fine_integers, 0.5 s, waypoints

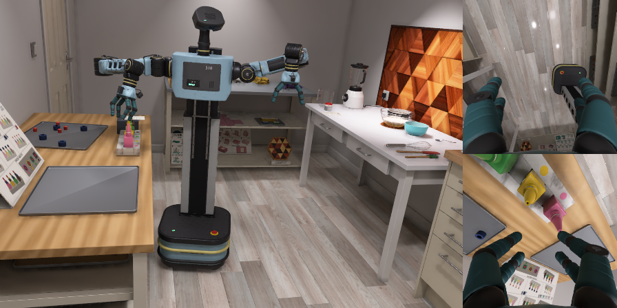R 478 -323 1017, 29 -20 -94, 54 84 -1, 53, tips 18 -35 131, 19 34 131, -19 33 131, -19 -33 131. L 389 420 1123, 0 0 -100, 0 -100 0, 112, tips 19 66 131, 19 -66 131, -19 -66 131, -19 66 131. Base. Camera 2204 144 1482, -94 2 -33, 0 100 7
47845,-32275,101692,7897,26843,-1548,5277,1824,-3453,13119,1857,3444,13128,-1857,3331,13099,-1857,-3330,13107,38901,42029,112267,31392,13,-49,11170,1857,6606,13106,1857,-6612,13103,-1857,-6612,13102,-1857,6607,13105,0,0,0

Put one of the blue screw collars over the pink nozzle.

32610,-47045,97207,4474,29669,-1018,5380,1824,-3481,13122,1857,3554,13133,-1857,3480,13077,-1857,-3484,13085,38787,41888,112365,31411,12,-16,11170,1856,6606,13106,1857,-6612,13103,-1857,-6612,13102,-1857,6607,13105,-7,-8,4
